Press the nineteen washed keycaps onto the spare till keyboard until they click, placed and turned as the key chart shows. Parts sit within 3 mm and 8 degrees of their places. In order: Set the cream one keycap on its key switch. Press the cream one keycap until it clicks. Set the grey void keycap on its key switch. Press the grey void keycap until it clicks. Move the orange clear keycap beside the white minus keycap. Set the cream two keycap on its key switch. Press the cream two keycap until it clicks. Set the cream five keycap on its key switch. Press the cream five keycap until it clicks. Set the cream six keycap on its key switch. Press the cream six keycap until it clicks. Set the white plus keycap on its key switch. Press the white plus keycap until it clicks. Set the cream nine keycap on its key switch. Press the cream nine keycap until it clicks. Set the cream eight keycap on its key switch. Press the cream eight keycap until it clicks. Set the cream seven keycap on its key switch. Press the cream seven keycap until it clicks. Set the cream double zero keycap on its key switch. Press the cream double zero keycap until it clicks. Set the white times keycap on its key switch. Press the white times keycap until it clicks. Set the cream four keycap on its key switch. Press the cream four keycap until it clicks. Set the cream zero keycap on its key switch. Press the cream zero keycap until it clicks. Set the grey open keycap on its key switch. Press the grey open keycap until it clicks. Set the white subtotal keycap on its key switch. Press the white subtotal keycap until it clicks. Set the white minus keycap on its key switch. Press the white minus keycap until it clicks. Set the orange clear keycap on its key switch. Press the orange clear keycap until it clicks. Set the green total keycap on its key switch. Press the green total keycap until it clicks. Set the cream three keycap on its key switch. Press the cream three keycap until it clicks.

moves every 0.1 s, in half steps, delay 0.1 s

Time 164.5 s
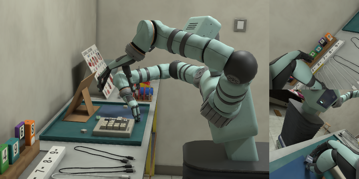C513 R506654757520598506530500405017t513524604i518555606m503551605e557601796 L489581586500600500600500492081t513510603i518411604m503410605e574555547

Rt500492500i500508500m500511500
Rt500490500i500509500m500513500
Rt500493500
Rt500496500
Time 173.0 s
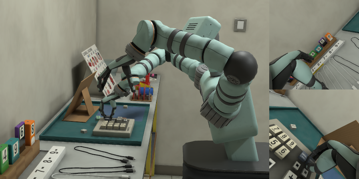C513 R474647739500600500401500515016t513524604i518552606m503553605e545578788 L489581586500600500600500492081t513510603i518411604m503410605e574555547

Rt500499500i500501500m500501500
R502498501501500503500t500499500i500501500
R503496499t500498500i500502500m500502500
R503494499t500498500i500503500m500503500
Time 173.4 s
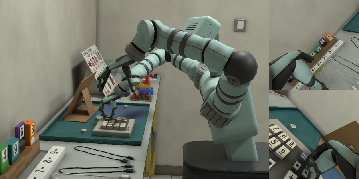C513 R474647739498600500401498515019t512522605i518553606m503554605e545578788 L489581586500600500600500492081t513510603i518411604m503410605e574555547

R503484499501500506500t500496500i500504500m500504500
R502476501501500510500t500497500i500506500m500504500
R488480504501500510500t500499500i500504500
R477490507501500510500
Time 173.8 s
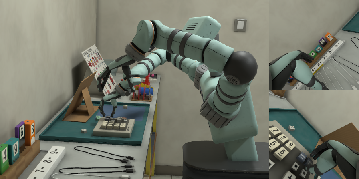C513 R474644739494600501401494515026t512519605i518557606m503558605e547578789 L489581586500600500600500492081t513510603i518411604m503410605e574555547

R481500507i500500499
R492506502501500503500
R499516502
R502522501
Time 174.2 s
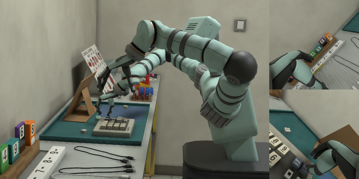C513 R470644740490599501402490515027t512519605i518559605m503559605e546579788 L489581586500600500600500492081t513510603i518411604m503410605e574555547

R503524502
hold
R497520505t502497501
Rt502496502
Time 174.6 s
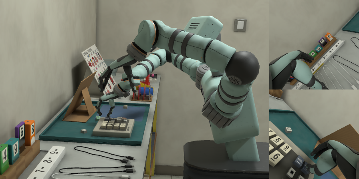C513 R470645739490599501402490514024t512523603i518559605m503559605e545579788 L490581586500600500600500492081t513510603i518411604m503410605e574555547

R500516504t502492502i500504501m500503500
R500498504t502490502i500505501m500504500
R499480502t502488501i500504500
R497476493501504503500t501488501
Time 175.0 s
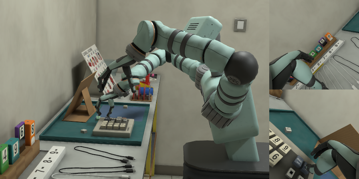C513 R470645740491600501402491515029t513521604i518562606m503561605e545579788 L489582586500600500600500492081t513510603i518411604m503410605e574555547

R493478481500508500500t500497500
R477486455499520497500t499502500
R456494427499532494500t499504499e406490424
R442498409498540492500e392492397
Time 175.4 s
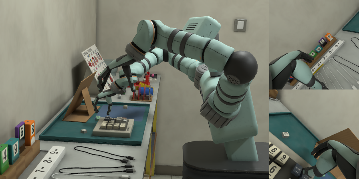C513 R467641735492600502403491522039t514511605i518563605m503563605e539578784 L490581586500600500600500492081t513510603i518411604m503410605e575555547

R438498404496542491500
R445498411497538493500t500501500
R459502429498532496500
R476518459497520498500
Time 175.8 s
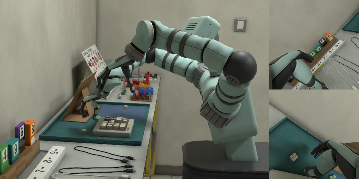C513 R453642715499600501414499550036t513514604i518563605m503563605e519577761 L489581586500600500600500492081t513510603i518411604m503410605e575555547

R491534485
R499538497
R502530501
R502514501
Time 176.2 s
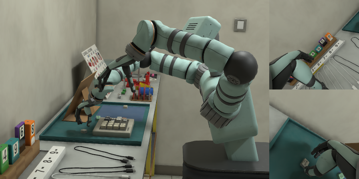C513 R450648709500600500418500558036t513515604i518563605m503563605e514581753 L489581586500600500600500492081t513510603i518411604m503410605e575555547

hold
hold
hold
hold
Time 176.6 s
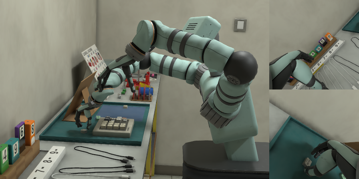C513 R450650709500600500418500558036t513515604i518563605m503563605e513582752 L489581586500600500600500492081t513510603i518411604m503410605e575555547

hold
R502498504
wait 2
R501496503
hold
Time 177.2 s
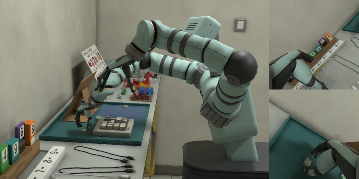C513 R450650709500600500418500558036t513515604i518563605m503563605e513582753 L489581586500600500600500492081t513510603i518411604m503410605e575555547

hold
Re498492492
Re498468477
R503498499e500452467
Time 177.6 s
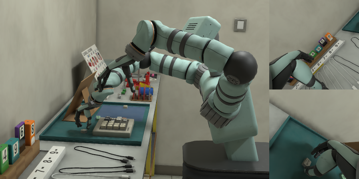C513 R450650710500600500418500558036t513515604i518563605m503563605e513581752 L489581586500600500600500492081t513510603i518411604m503410605e575555547

Re501448461
R503496502e503448457
Re502452452
Re504464455
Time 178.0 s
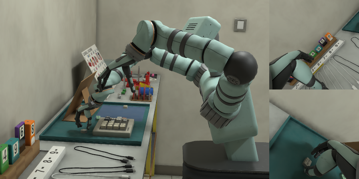C513 R450651709500600500418500557036t513515604i518563605m503563605e514570745 L489581586500600500600500492081t513510603i518411604m503410605e575555547

hold
hold
hold
hold
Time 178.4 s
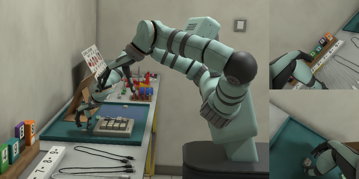C513 R450650709500600500418500558036t513515604i518563605m503563605e515564739 L489581586500600500600500492081t513510603i518411604m503410605e575555547

R502506501500502500500t500501500i500499500m500498500
R503516499t500506500i500494500m500493500
R503518499t500511500i500489500m500489500
R502512501t500504500i500498500m500499500
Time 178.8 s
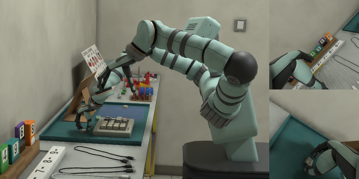C513 R450653709500600500419500558030t513518604i518560605m503559606e514566739 L489581586500600500600500492081t513510603i518411604m503410605e575555547

Ri500499500m500498500
Rt500503500i500496500m500497500
Ri500495500
R503498502i500495500
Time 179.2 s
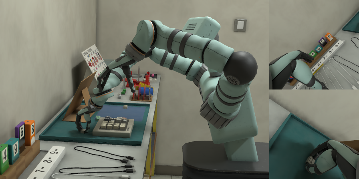C513 R450654709500600500419500558020t513522605i518555606m503555606e514567739 L489581586500600500600500492081t513510603i518411604m503410605e575555547

Rt500502499i500499499
Rt500506498i499496498m501498498
R502494501t500510497i499494498m501497498
R502480501t500511497
R503464502m500497499
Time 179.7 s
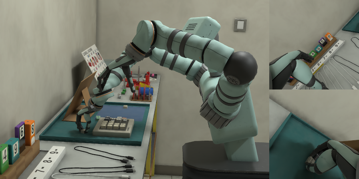C513 R450654709500600500419500558017t513524604i518554605m504553605e514567739 L489581586500600500600500492081t513510603i518411604m503410605e575555547

R505444503500504500500t501510498m500496499
R506434502500510500500i500494498
R513452501500532500500
R524478503500556500500
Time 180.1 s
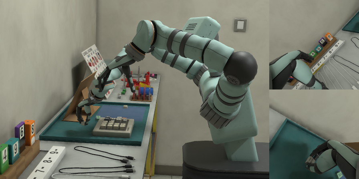C513 R450644709500600500421500561017t513524604i517554605m504554605e517561739 L489581586500600500600500492081t513510603i518411604m503410605e575555547

R532494506501576498500
R535496508501590498500
R539498510502596501500
R540498511502598501500
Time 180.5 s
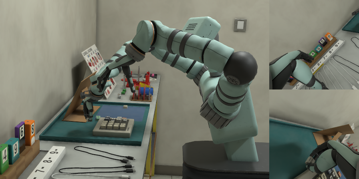C513 R456641710500600500463501593017t513524604i518553605m504553605e515560730 L489581586500600500600500492081t513510603i518411604m503410605e575555547

R539498513500598500500
R540500516500598500500
R538500519501598498500e486538508
R536498522499596497500e484540525
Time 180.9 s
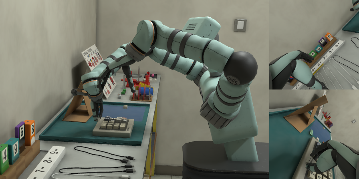C513 R464641713499600500536500593017t513524604i518553605m504553605e513565726 L489581586500600500600500492081t513510603i518411604m503410605e575555547

R533500526498596499500e490532539
R532498527500598500500
R532500527501598498500
R529496530500596500500
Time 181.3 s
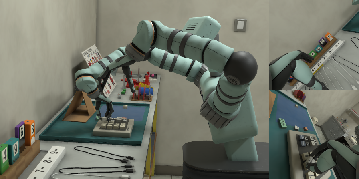C513 R471641717500600500589500545017t513524604i518553605m504553605e512570735 L489581586500600500600500492081t513510603i518411604m503410605e575555547

R526498533500596500500
R525498535498596499500
R523498535498596499500
R520498536500596500500
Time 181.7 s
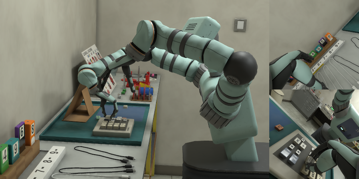C513 R477641724500600500597500474017t513524604i518553605m504553605e516573754 L489581586500600500600500492081t513510603i518411604m503410605e575555547

R519498538500596500500e558504588
R516498538499596502500e567496582
R513498539499596502500e570494573 Le494498498
R511498535498592499500
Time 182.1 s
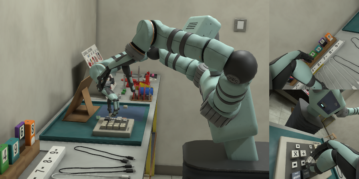C513 R480641732500600500555501416017t513524604i518553605m504553605e529573774 L489581586500600500600500492081t513510603i518411604m503410605e575554546

R508498529498576499500
R505500522500554500500
R503504511500530500500
R502506504
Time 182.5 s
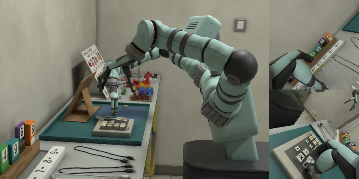C513 R481642739500600500498500400017t513524604i518553605m504553605e544573785 L489581586500600500600500492081t513510603i518411604m503410605e574555546

R503504499500502500500
hold
hold
hold
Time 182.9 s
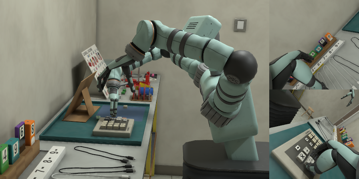C513 R482643739500600500495500400017t513524604i518553605m504553605e544573785 L489581586500600500600500492081t513510603i518411604m503410605e574555546

hold
Rt502510497i500495499
R501498498
hold
R503496499
